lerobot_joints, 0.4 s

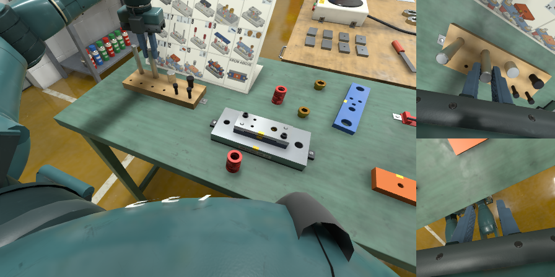R joints 101 73 -81 134 -74 102 -103, 309 -266 146, 0 0 -100, -23 -97 0, 36. L joints 89 53 -78 65 -95 100 -154, 546 427 109, 0 0 -100, 25 -97 0, 19. Torso joints 340. Base. Head 24 52. Camera 98 31 410, 56 25 -79, 41 -91 0
{"right_j1.pos": 100.8, "right_j2.pos": 72.5, "right_j3.pos": -80.9, "right_j4.pos": 133.9, "right_j5.pos": -74.2, "right_j6.pos": 101.5, "right_j7.pos": -103.3, "right_grip.pos": 32, "left_j1.pos": 89.5, "left_j2.pos": 53.2, "left_j3.pos": -78.4, "left_j4.pos": 65.2, "left_j5.pos": -95.3, "left_j6.pos": 99.9, "left_j7.pos": -154.3, "left_grip.pos": 17, "t1.pos": 339.7, "forward.pos": 0.0, "left.pos": 0.0, "turn_left.pos": 0.0, "pan.pos": 24.0, "tilt.pos": 52.1}

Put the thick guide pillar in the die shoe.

{"right_j1.pos": 100.8, "right_j2.pos": 72.7, "right_j3.pos": -80.9, "right_j4.pos": 134.0, "right_j5.pos": -74.2, "right_j6.pos": 101.5, "right_j7.pos": -103.3, "right_grip.pos": 32, "left_j1.pos": 91.3, "left_j2.pos": 52.9, "left_j3.pos": -78.1, "left_j4.pos": 64.9, "left_j5.pos": -95.2, "left_j6.pos": 101.9, "left_j7.pos": -154.2, "left_grip.pos": 0, "t1.pos": 339.7, "forward.pos": 0.0, "left.pos": 0.0, "turn_left.pos": 0.0, "pan.pos": 24.1, "tilt.pos": 52.1}
